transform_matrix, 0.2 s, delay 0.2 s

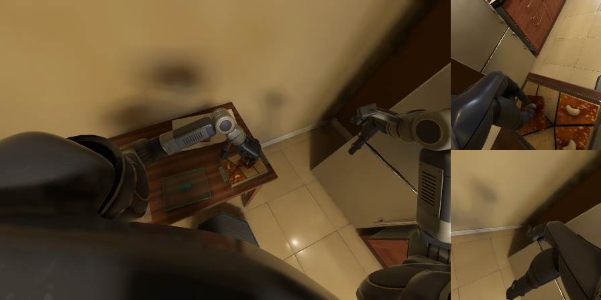R 491 -260 416, 8 -1 -100, 99 -6 8, 96, tips 15 -12 123, 21 106 124, 4 106 125, -13 107 122, -28 104 102. L 397 29 215, 0 1 -100, -11 99 1, 1, tips 15 -36 124, 16 -59 125, 7 -45 63, -10 -43 56, -22 -41 51. Base. Head 20 60. Camera 96 22 798, 47 17 -87, 34 -94 0
right matrix: 0.063 0.995 0.083 0.491 0.998 -0.063 -0.005 -0.260 0.000 0.083 -0.997 0.416; gripper: 0.096; thumb: 0.015 -0.012 0.123; index: 0.021 0.106 0.124; middle: 0.004 0.106 0.125; ring: -0.013 0.107 0.122; little: -0.028 0.104 0.102
left matrix: -0.994 -0.111 0.002 0.397 -0.111 0.994 0.009 0.029 -0.003 0.009 -1.000 0.215; gripper: 0.001; thumb: 0.015 -0.036 0.124; index: 0.016 -0.059 0.125; middle: 0.007 -0.045 0.063; ring: -0.010 -0.043 0.056; little: -0.022 -0.041 0.051
base: 0.000 0.000 0.000
head: 0.350 1.046

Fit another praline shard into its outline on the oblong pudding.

right matrix: 0.063 0.995 0.083 0.491 0.998 -0.063 -0.006 -0.260 0.000 0.083 -0.997 0.415
left matrix: -0.986 0.168 -0.004 0.375 0.168 0.986 -0.001 0.010 0.004 -0.001 -1.000 0.214; gripper: 0.000; thumb: 0.016 -0.040 0.123; index: 0.017 -0.055 0.124; middle: 0.007 -0.044 0.065; ring: -0.010 -0.043 0.057; little: -0.021 -0.041 0.052
head: 0.352 1.046
